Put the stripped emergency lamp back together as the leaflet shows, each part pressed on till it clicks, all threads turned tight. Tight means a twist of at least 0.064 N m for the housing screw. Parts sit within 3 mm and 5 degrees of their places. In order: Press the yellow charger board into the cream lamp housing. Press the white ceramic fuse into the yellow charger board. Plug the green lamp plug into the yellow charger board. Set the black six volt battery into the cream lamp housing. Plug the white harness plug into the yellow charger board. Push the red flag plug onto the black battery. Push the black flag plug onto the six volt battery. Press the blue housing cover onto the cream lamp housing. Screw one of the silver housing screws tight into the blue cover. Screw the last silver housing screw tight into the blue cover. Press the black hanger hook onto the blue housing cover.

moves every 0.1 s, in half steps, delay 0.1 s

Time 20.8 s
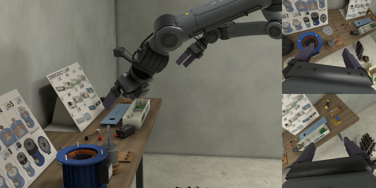C513 R552573742432571516546525585094e660521685 L482566520454569556570489571094e583486481

hold
B501500504
B504498514
B509497527
B513496540
B516495551
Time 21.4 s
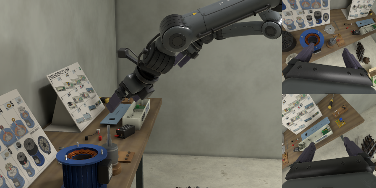C513 R539573738431571510539525589094e651521689 L486566512450569552564489576094e590486480

B519493560
B522493567
B523493572
B524493574
B524493574
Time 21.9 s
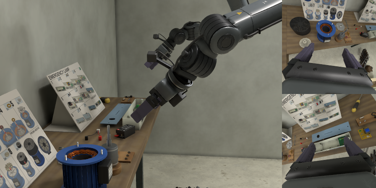C513 R499573719430571492515525596094e619521701 L506566487438569537543490590094e614486483

B522493571
B520494565
B518494557
B515495548
B512496536
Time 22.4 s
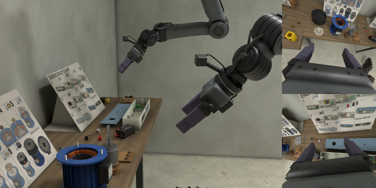C513 R467573693434571476492525597094e589521703 L528566469431569522520489597094e635486490

B507498523
B503499510
hold
hold
hold
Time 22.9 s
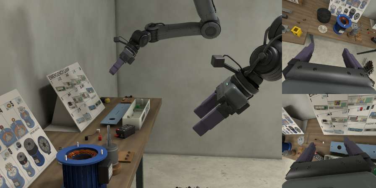C513 R463573688435571473488525596094e583521703 L533566466430569519516489598094e638486492

hold
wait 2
R499500497
R494500492497500501500
R488498481495498502500e490500509
R483498469493496502500e484500516
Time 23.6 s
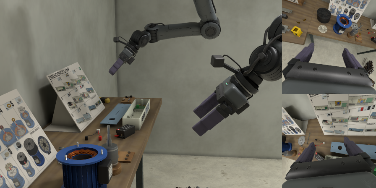C513 R461573686435570472487527595094e582522704 L533566466430569519516490598094e638486492

R478498461490496503500e479500518
R475498451486496504500e474500521
R473496442484494503500e469500523
R472496433484492503500e464500526
R475500426482492502500e458498530
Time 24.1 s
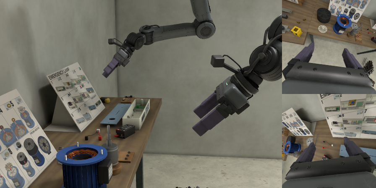C513 R454573671435564460482538591094e575522709 L533566466430569519516489598094e638486492

R479502421481492500500e455496533
R486504419481490500500e450492536
R493508417480488497500e447488537
R501516422480488495500e443486537
R510518427481488493500e440482539
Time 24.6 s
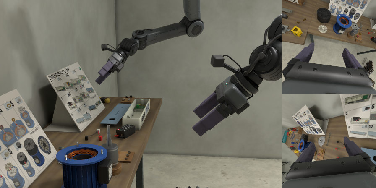C513 R451575649441556443474554580094e560519719 L533566466430569519516489598094e638486492

R518522434484488492500e438476540
R523526446484488492500e436472539
R528532461484486492500e436468539
R535536478486486491500e434462539
R540540499491488489500e436456537
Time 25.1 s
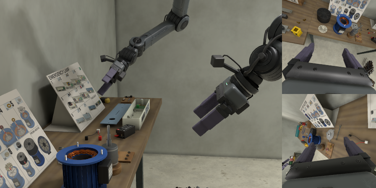C513 R458583636453551428470568567094e542511729 L533566466430569519516489598094e638486492

R537534511491490484500e434452532
R520512505483496477500e428454524
R500486494477504469500e425454516
R491474495477508462500e428452513
R489474507480510461500e435448511
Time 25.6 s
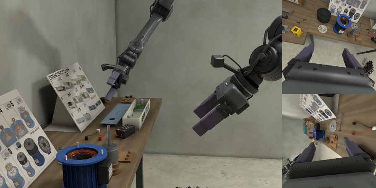C513 R462584636466548419488583554094e523498735 L533566466430569519516490598094e638486492

R488478523482510460500e441444511
R486478540485512459500e449440512
R484478552487516457500e459438513
R485478562489518458500e468438514
R492490580494520456500e477436517
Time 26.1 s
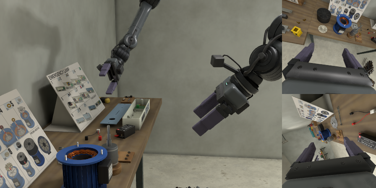C513 R459578648474548417529587541094e510482739 L533566466430569519516489598094e638486492

R509528622509526450500e485440518
R534572677528534442500e497442520
R558590719541540438500e507444522
R567578735543546443500e507450517
R570554733545548450500
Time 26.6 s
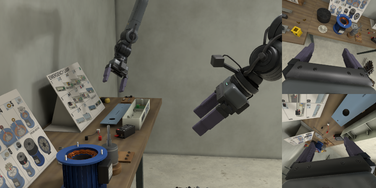C513 R468594697482579441579547539094e510467744 L533566466430569519516489598094e638486492

R569528723544548458500
R570510708540546465500
R568494690538544471500
R562482670534540476500
R558476645529536483500
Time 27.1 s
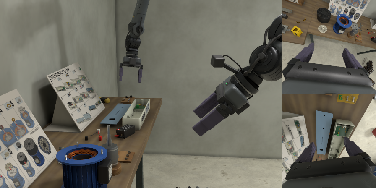C513 R486595753493598480599509509094e512455747 L533566466430569519516489598094e638486492

R551474621525530488500
R543474597522524491500e513480506 Le500502500
R531478574517518493500
R524484553513514494500
R517490531508508496500
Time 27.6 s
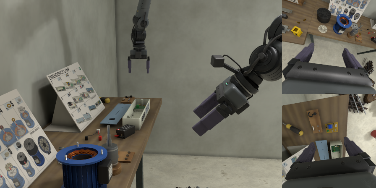C513 R497589777499600499599500488094e515450749 L533566466430569519516489598094e638486492

hold
R500500500
hold
hold
R500502500 L500502500
R500510500e500510500 L500510500e500508500
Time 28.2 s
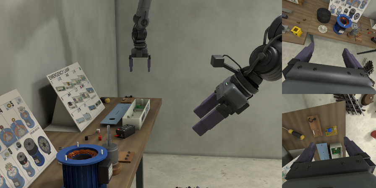C513 R497589779500600500599500487094e515450749 L533566466430569519516489598094e638486492

R500524500e500524500 L500524500e500524500
R500538500e500538500 L500538500e500538500
R500548500e498548499 L500548500e497546501
R500548500e498548499 L500548500e497544501
R500544500e498544499 L500544500e498542499
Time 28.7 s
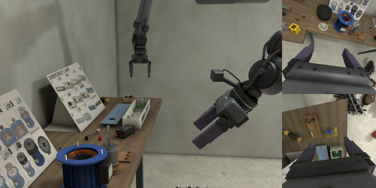C513 R497599779500600500599500487094e514461748 L533577466430569519516489598094e638496492

R500542500e500542500 L500542500e500542500
R501540498e502540501 L500540500e500540500
R498538499e500538500 L500536500e500538500
R500536500e500536500 L498536499e500536500
R502532501e502532501 L500532500e503534499
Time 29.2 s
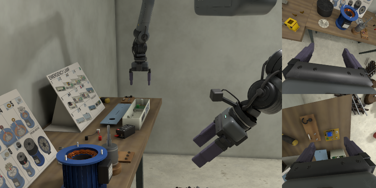C513 R497610779500600500599500487094e514472748 L533588466430569519516489598094e637507492

R500522500e504522501 L500522500e505528498
hold
hold
hold
hold
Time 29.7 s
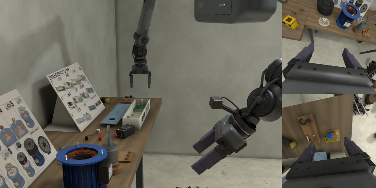C513 R497613779500600500599500487094e515474749 L533591466430569519516489598094e638511492

hold
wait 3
R500512500500500500460
R500526500500500500460
R501538498500500500460 L501500498
R503544499
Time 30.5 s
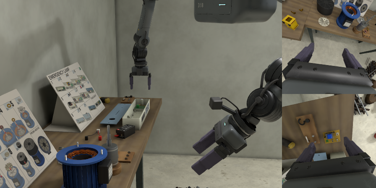C513 R497617779500600500599500487094e514479748 L533591466430569519516489598094e638511492

R503544499
R502544501500500500471
R500540500
R500534500
R500528500
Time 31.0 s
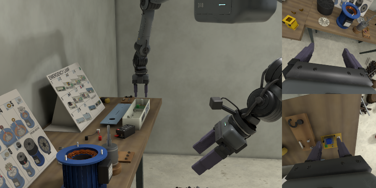C513 R498629778500600500599500487050e512491745 L533591466430569519516489598094e638511492

R500522500
R500514500
hold
hold
hold
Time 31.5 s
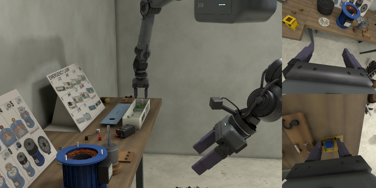C513 R498633779500600500599500487050e512495744 L533591466430569519516489598094e638511492

R500500500500500500460
R500500500500500500460
R500500500500500500460
hold
R500500500500500500460
R500500500500500500466
hold
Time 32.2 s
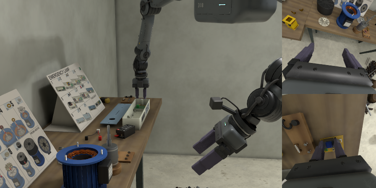C513 R498633779500600500599500487033e512495744 L533591466430569519516489598094e638511492

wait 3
R500486500
R500468500
R497440501500502500500
R499420496501504498500
R500414475500518500500
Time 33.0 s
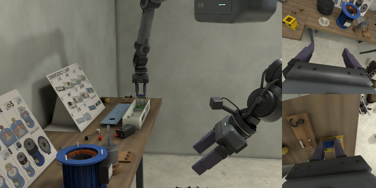C513 R498621778500600501599500486033e513482748 L533591466430569519516489598094e638511492

R501424448498536499500
R505452424498554499500
R504480408498564499500
R504494404500566500500
R503496406500566500500
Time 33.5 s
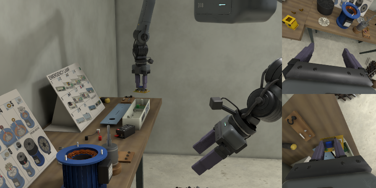C513 R499609757500600500580500440033e517466749 L533591466430569519516490598094e638511492

R502498403498568499500
R504498404498568499500
R504498404500568500500
R503498406500568500500
R503498406500566500500
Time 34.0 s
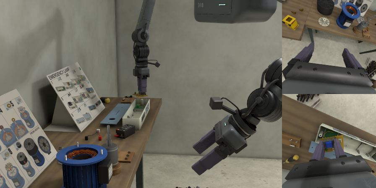C513 R500609731500600500528500404033e517467749 L533591466430569519516490598094e638511492

R503502410499564502500
R503514425497554501500
R502526446498540499500
R500530470500520500500
R499530491500506500500
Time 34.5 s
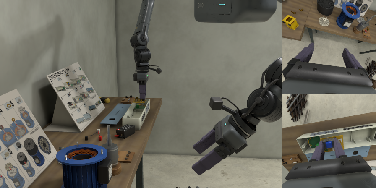C513 R500613713500600500485500401033e513476748 L533591466430569519516490598094e638511492

R502518501
hold
hold
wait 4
R492506510
R488514517
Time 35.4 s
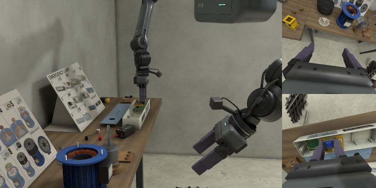C513 R500616714500600500485500401033e512479747 L533591466430569519516489598094e638511492

R491530514
R497544508
R499542502
R497530501502500501500
R497522501
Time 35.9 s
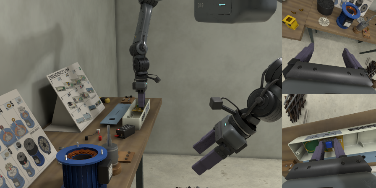C513 R499625716500600500485500401033e509486745 L533591466430569519516490598094e638511492

R500516500
R500508500
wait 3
R497500501
R497500501500500500510
R497500501500500500509
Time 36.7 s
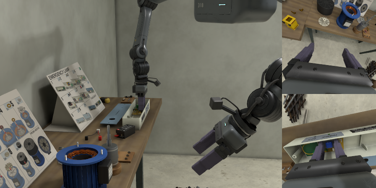C513 R499628716500600500485500401033e509488744 L533591466430569519516489598094e638511492

hold
hold
R499500502
hold
R502498501
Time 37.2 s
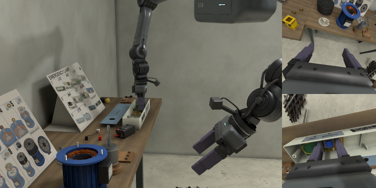C513 R499628717500600500485500401042e509488744 L533591466430569519516489598094e638511492

R498490499
R494480498
R487482495
R482488492
hold
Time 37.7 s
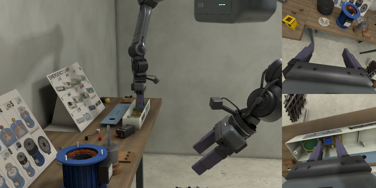C513 R496624716500600500485500401042e509486745 L533591466430569519516489598094e638511492

R497498497
R500500500
R498500499500500500460
R500500500500500500460
R500500500500500500460
hold
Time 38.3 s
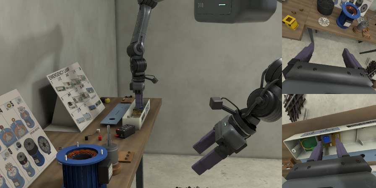C513 R496624715500600500485500401042e509486745 L533591466430569519516489598094e638511492

hold
R500500500500500500469
hold
hold
R500504500
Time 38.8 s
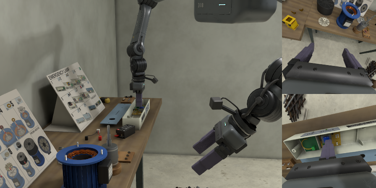C513 R496624715500600500485500401000e509486745 L533591466430569519516489598094e638511492

R500508500
R500512500
R500512500
R500516500
R500522500
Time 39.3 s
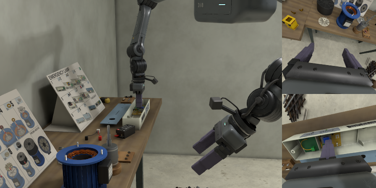C513 R495625715500600500485500401000e509487744 L533591466430569519516489598094e638511492

R500524500
hold
hold
R500510500
R499494502
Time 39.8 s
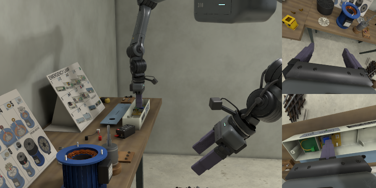C513 R496625715501600500485500401000e509487744 L533591466430569519516489598094e638511492

R498462506501498503500
R492432516505490504518
R482434547514472509500
R472456575523452514500
R462476597529438514500
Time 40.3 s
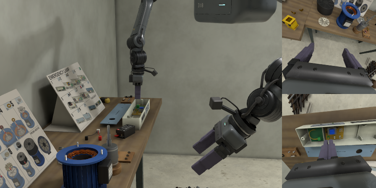C513 R492612725493599509506509401018e513475748 L533591466430569519516489598094e638511492

R457488612537430511500
R457492618540428501500e509496505 Le500500500
R460494617539430490500
R460494615536432476500
R467496615532432462500
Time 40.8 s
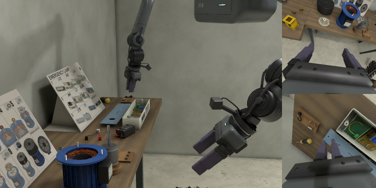C513 R480610756482593533565536433018e514473748 L533591466430569519516489598094e638511492

R468496612525436452500
R470498604521442446500
R476508589515452450500 L500500500
R482520570510462459500
R489540543507476473500
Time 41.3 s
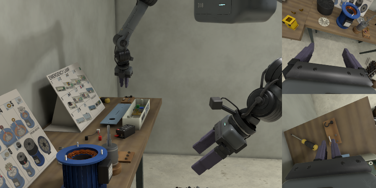C513 R473611783503589545598506480018e508485744 L533591466430569519516489598094e638511492

R493554519505488487500
R499552504
R500536500
R500518500500500500500
hold
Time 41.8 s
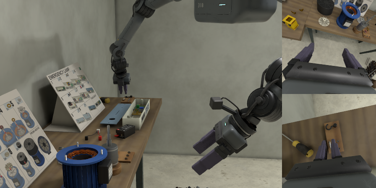C513 R472622785506588546599500486018e505497739 L533591466430569519516490598094e638511492

hold
hold
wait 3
R500510500500498500500
R500520500
R500528500
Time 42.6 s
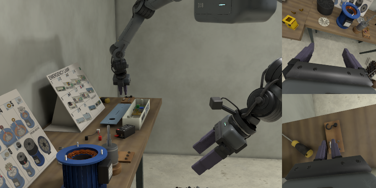C513 R472624785506588546599500486018e505499738 L533591466430569519516489598094e638511492

R499528502
R500526500
R501520498
R500510500
hold
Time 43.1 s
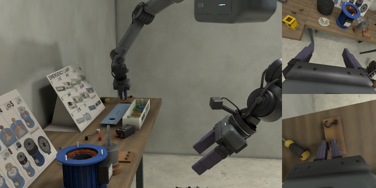C513 R472630785506588546599500487018e504505735 L533591466430569519516490598094e638511492

hold
R500500500500500500482
hold
hold
hold
hold
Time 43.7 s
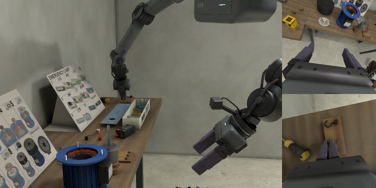C513 R472630785506588546599500487005e504505735 L533591466430569519516489598094e638511492

hold
hold
hold
R500486500
R500466500
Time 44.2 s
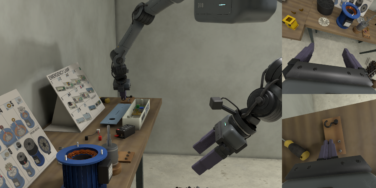C513 R472630785506588546599500487005e504504736 L533591466430569519516489598094e638511492

R499438497
R503422484
R513430450
R522450410
R528476387
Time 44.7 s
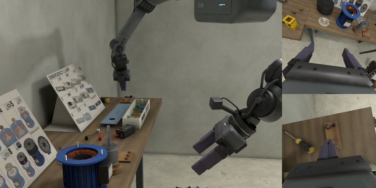C513 R474613778506588547599501487005e508486744 L533591466430569519516489598094e638511492

R531492380
R532498376
R530498375
R530500377501502498500
R531500380e471534475
